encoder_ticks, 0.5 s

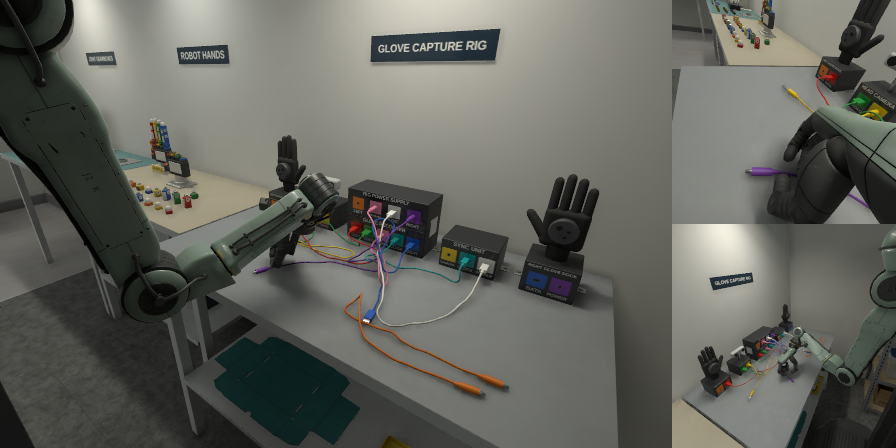R joints 19 5 109 42 -111 -43, 458 17 24, -31 21 -93, 68 73 -6, 10, tips 22 36 128, 24 78 130, 8 52 89, -13 49 80. Torso joints 605. Base. Camera -70 -559 467, 74 53 -40, 59 -81 1
2269,2103,3283,2526,789,1564,10,22,36,128,24,78,130,8,52,89,-13,49,80,605,0,0,2048

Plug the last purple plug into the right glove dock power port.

2275,2078,3250,2574,795,1483,10,22,36,128,24,78,130,8,53,89,-13,49,79,605,0,0,2048
